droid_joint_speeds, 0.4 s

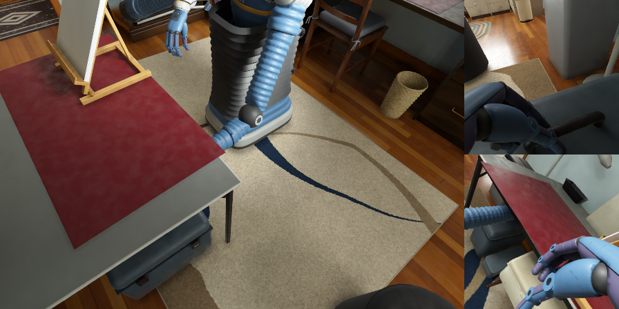R joints 75 23 -64 141 43 -107 70, 479 57 790, 0 6 -100, 91 42 3, 43, tips 15 13 144, 23 71 142, 6 71 142, -10 72 137. L joints 42 13 0 64 -22 -66 108, 928 504 360, 53 -7 -84, 7 -99 13, 8, tips 17 -19 145, 15 -47 142, 7 -36 76, -9 -33 62. Torso joints 165. Camera 937 992 1462, -36 -45 -81, -80 60 3

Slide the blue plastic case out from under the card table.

[0.11, -0.14, -0.31, -0.16, -0.12, 0.40, -0.04, 0.63, 0.000, 0.000, 0.000, 0.000, 0.000, 0.000, 0.000, 0.000, 0.000, 0.000, 0.000, 0.000, -0.30, -0.01, 0.05, 0.49, 0.03, -0.28, -0.06, 1.00, -0.001, -0.008, -0.001, 0.003, 0.019, -0.009, 0.000, -0.001, -0.004, 0.000, 0.000, 0.000, -0.002]
